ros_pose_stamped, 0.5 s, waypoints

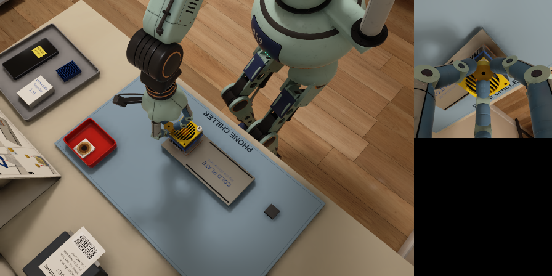R 464 180 115, 0 0 -100, -83 -55 0, 18, tips 0 -17 146, 15 9 146, -15 9 146. Base. Camera 602 598 888, -23 -40 -89, -86 51 -1
pose: {position: {x: 0.4643, y: 0.1800, z: 0.1148}, orientation: {x: -0.881, y: 0.473, z: 0.000, w: 0.003}}
gripper: {position: 0.0182}
thumb: {thumb_x: 0.0000, thumb_y: -0.0170, thumb_z: 0.1459}
index: {index_x: 0.0150, index_y: 0.0088, index_z: 0.1459}
middle: {middle_x: -0.0146, middle_y: 0.0086, middle_z: 0.1457}
base: {forward: 0.0000, left: 0.0000, turn_left: 0.000}

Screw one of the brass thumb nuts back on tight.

pose: {position: {x: 0.4650, y: 0.1797, z: 0.1152}, orientation: {x: -0.973, y: 0.229, z: 0.001, w: 0.002}}
gripper: {position: 0.0292}
thumb: {thumb_x: 0.0000, thumb_y: -0.0231, thumb_z: 0.1460}
index: {index_x: 0.0191, index_y: 0.0108, index_z: 0.1462}
middle: {middle_x: -0.0196, middle_y: 0.0110, middle_z: 0.1460}
base: {forward: 0.0001, left: 0.0000, turn_left: 0.000}
